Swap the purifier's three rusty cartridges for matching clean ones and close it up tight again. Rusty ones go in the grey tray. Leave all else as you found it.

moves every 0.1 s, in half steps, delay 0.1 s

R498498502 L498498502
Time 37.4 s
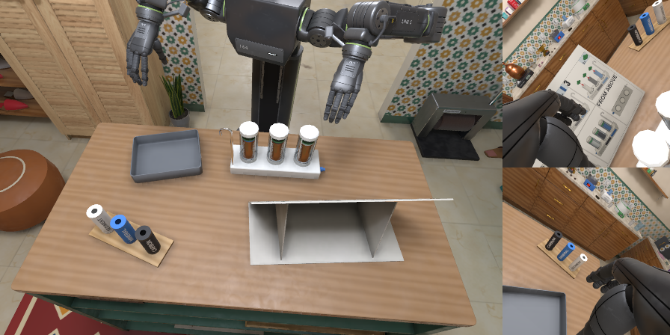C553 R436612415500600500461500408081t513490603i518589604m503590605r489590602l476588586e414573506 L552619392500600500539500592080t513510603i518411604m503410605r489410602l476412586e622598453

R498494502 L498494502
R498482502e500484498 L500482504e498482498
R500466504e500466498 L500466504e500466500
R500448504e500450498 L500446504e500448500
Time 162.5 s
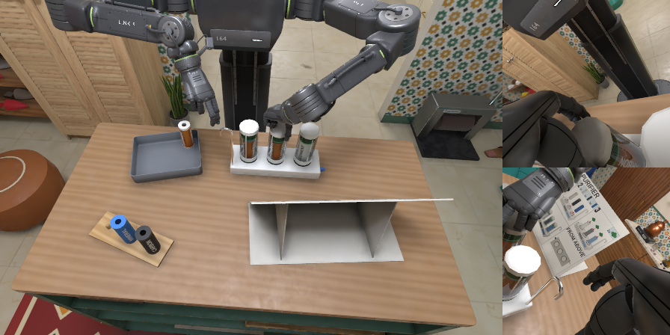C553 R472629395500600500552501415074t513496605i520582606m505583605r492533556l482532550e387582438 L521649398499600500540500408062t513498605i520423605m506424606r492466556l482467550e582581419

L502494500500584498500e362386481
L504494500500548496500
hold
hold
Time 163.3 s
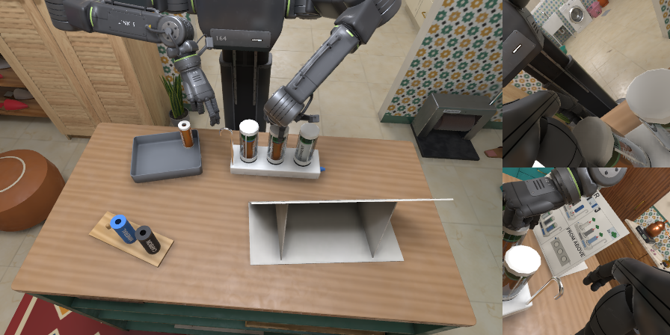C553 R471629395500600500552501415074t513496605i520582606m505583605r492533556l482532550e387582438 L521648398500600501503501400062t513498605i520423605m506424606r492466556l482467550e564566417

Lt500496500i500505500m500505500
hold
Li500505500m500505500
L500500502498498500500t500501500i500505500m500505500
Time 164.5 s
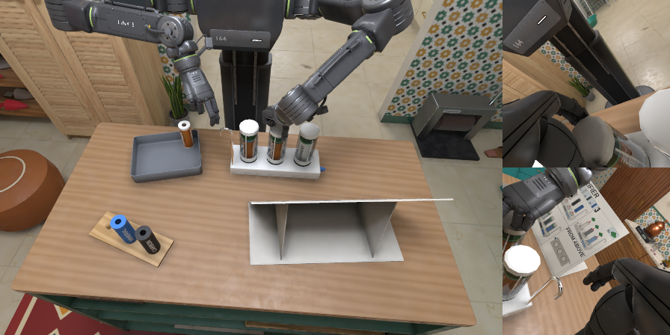C553 R471629395500600500552500415074t513496605i520582606m505583605r492533556l482532550e387582438 L521649398501600500552499415049t511494605i520432605m505432605r492466553l483467548e581574421

L502494504500368502500t504467493r500500498l500500498e616558567
L502494502500366502500t505467493r500500498l500500498
L502494504500366502500e581512571
L502494504500368502500t507468493m499518495r499500498l500500498e568504568
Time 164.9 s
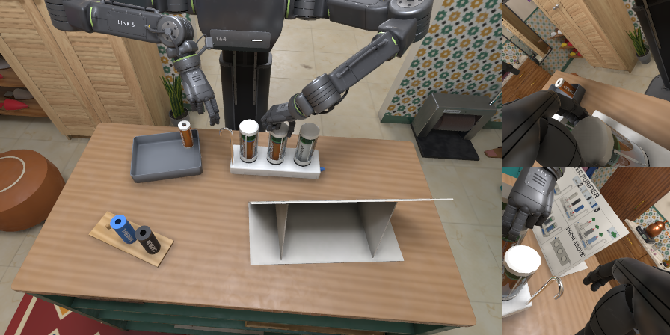C553 R471629395500600500552500415074t513496605i520582606m505583605r492533556l482532550e387583438 L521648398502600500597498474049t510493604i520431605m505431605r492467550l483467545e598581432

L502494506498370502500e552506557
L500494506498374502500e543518545
L501494508498376502500t505469494i499519497r500499499l500499499e532534530
L501494508498374502500e512536507
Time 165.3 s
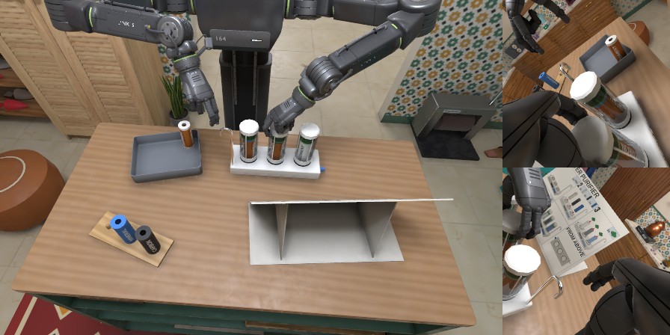C553 R471629395500600501552501415074t513496605i520582606m505583605r492533556l482532550e387583438 L522648398501600501589498545049t511492604i519430605m504431605r492467549l482467544e606584440

L498492506496370502500e493524482
L498492506496368502500e465504456
L496492506496366500500r500499499l500499499e437482430
L496490506496366500500e404446416
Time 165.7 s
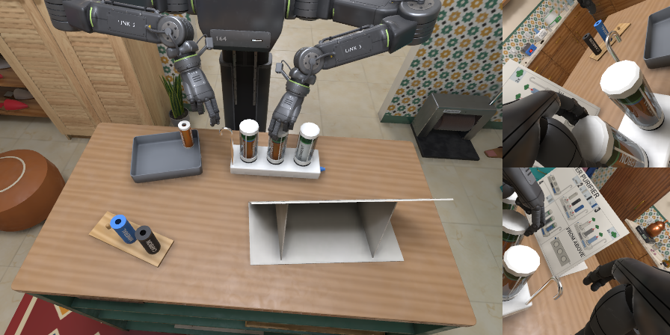C553 R472629395500600500552501415074t513496605i520582606m505583605r492533556l482532550e387582438 L522648398500600502536498593049t512492605i520430605m505430605r492466548l482466543e603586435

L496490506496372498500e376408416
L496490506498384498500e355376433
L498490504498408496500e367382456
L502494502498442494500t501468493m500517496r500499499e408422478
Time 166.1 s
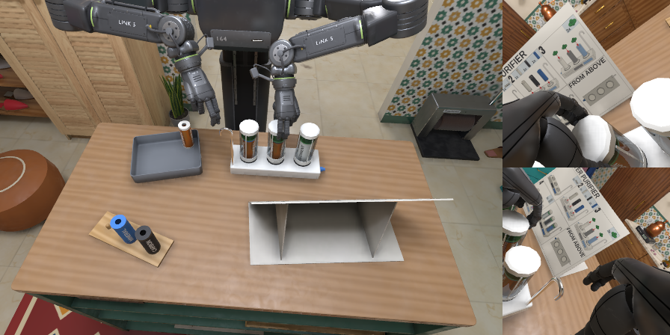C553 R471629396500600500552500415074t513496605i520582606m505583605r492533556l482532550e387582438 L521647399498600501470499595049t515494605i520431605m505432605r492465547l482465543e583570424

hold
hold
L504498500
L500498502500500500500
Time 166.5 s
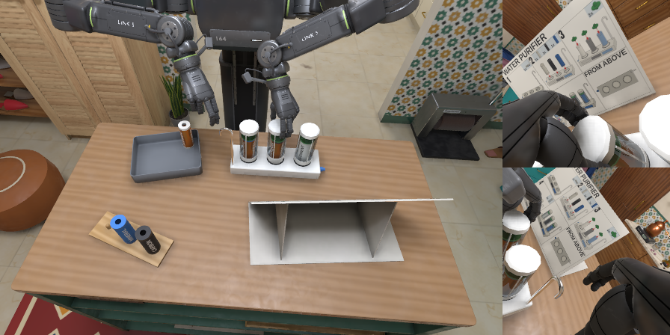C553 R471629395500600500552501415074t513496605i520582606m505583605r492533556l482532550e387583438 L521647398500600500459500591049t514494605i520431605m505432605r492464547l482465543e577565423

Rt500501500i500499500m500498500 L498496502
Rt500507500i500494500m500492500 L498480502500510500500e505476514
Rt500511499i500490499m500488500 L500456502500522500500t500467493e514454533
Ri500490499m500488500 L502418502500542500500e542438561
